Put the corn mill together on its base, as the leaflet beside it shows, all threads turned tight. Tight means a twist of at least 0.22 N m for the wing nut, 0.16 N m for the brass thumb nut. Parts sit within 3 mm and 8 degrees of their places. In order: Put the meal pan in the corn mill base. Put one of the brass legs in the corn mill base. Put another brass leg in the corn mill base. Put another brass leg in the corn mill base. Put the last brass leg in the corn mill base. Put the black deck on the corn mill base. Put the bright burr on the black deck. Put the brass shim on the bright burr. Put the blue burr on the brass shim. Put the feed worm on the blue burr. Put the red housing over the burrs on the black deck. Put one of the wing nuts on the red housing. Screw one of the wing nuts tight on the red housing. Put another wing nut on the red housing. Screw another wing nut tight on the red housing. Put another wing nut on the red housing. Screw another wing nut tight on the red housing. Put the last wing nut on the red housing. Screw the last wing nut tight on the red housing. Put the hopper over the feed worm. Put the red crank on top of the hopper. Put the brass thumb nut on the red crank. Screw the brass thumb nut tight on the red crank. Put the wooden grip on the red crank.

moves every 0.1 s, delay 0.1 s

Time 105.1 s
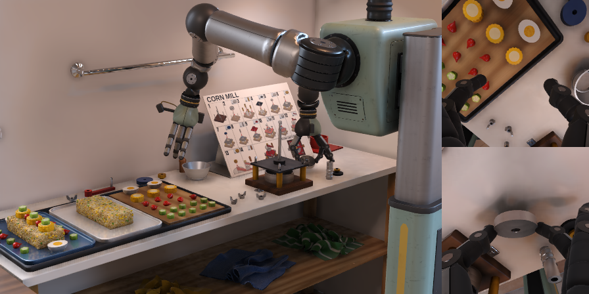C515 R579676865499600498599501515047t500467645i523584643m500532646r477581644e641564852 L470652798475597502509500600073t500546645i523398629m500455646r477397629e494546730

R508498509521504502500e508505501
R507499509521504502500
R506499509521504501500
R507500508521504501500
R507500509521504501500e490513500
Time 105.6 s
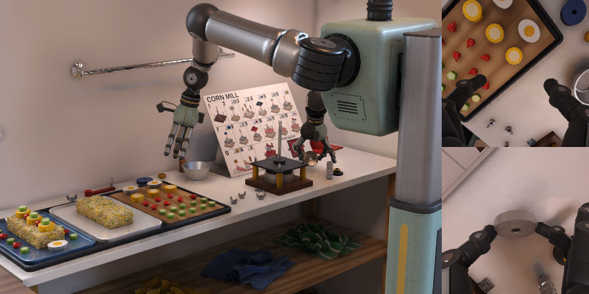C515 R583676871497593537600501507047t500467645i523584643m500532646r477579645e646566852 L470651798475597502509500600073t500546645i523398629m500455646r477397629e495546730

R508501510521504500500e486518500
R509502511521504500500e480519498
R509502512521504500500
R509502513521504499500
R508502513518503499500
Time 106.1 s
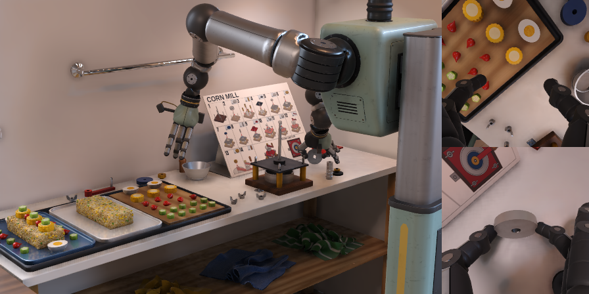C515 R588677879501569573600500498047t500467645i523584643m500532646r477579645e635577851 L470652798475597502509500600073t500546645i523398629m500455646r477397629e495546730

R509502512513502499500
R508501509508502500500
R505500504504501500500
R502499500502500499500
hold
